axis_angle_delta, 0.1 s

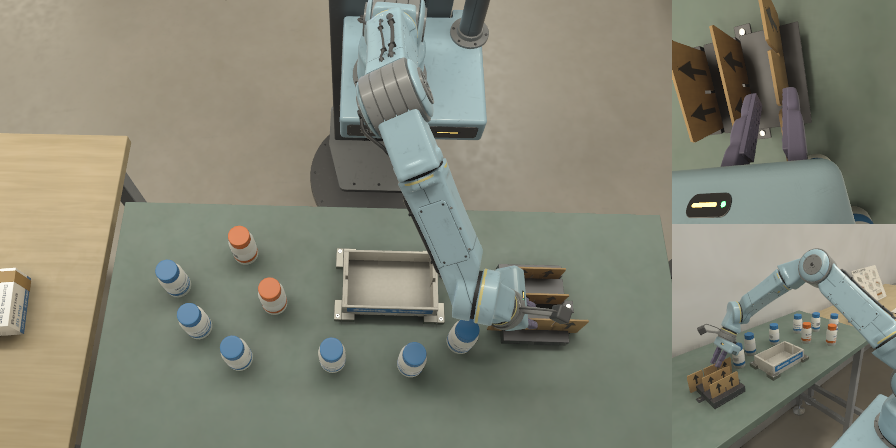R 645 245 86, 0 63 -78, 100 1 0, 22. Camera 941 -65 1194, -39 -3 -92, -4 100 -2

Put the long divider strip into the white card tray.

position: -0.1 0.0 -1.3
